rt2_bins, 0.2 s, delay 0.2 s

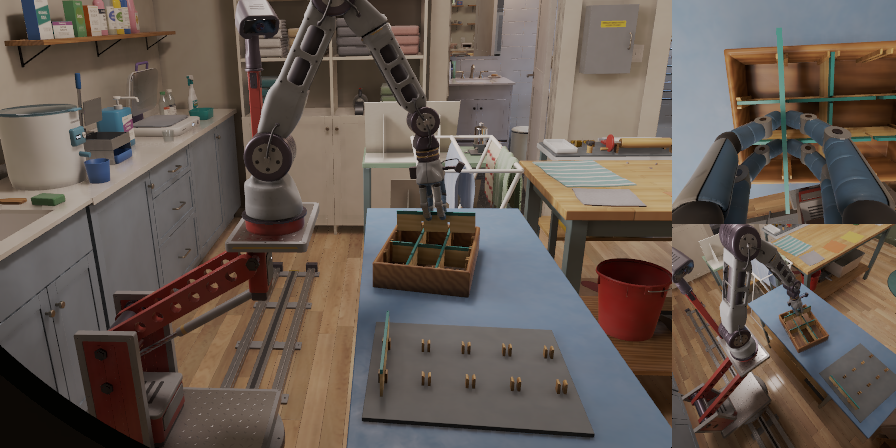R 685 5 121, 16 -3 -99, -24 -97 -1, 0, tips 18 -8 146, 18 8 147, -18 9 146, -18 -7 146. Base. Camera 537 -1489 620, -8 94 -33, 100 7 -2

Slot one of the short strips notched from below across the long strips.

0 127 129 125 128 128 128 255 128 128 128 128 128 128 128 128 128 128 128 128 128 128 128
